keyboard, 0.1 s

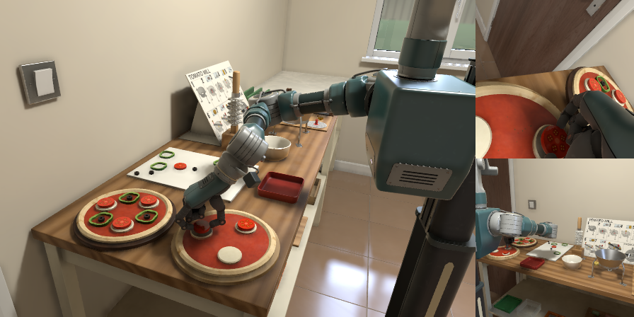R -65 475 623, 0 100 0, -97 0 -26, 21, tips 17 22 106, 17 71 108, 7 44 68, -10 42 60, -22 40 54. Base. Camera 507, 2 42 91, 100 -4 0

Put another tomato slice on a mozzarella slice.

> f2 x3
